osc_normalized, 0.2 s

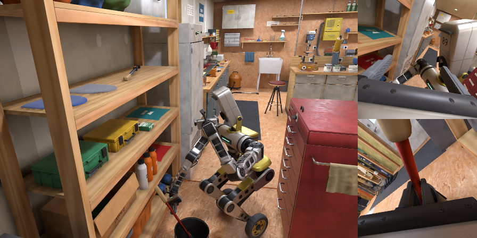R 537 -12 373, 48 85 -20, 66 -50 -55, 17. L 334 60 1045, -48 -87 -7, -87 47 13, 110. Camera 1120 1172 1539, -45 -83 -34, -88 48 -2

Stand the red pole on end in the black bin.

[0.001, 0.000, -0.081, 0.000, 0.000, 0.000, 1.00, 0.000, 0.000, -0.083, 0.000, 0.000, 0.000, -1.00]
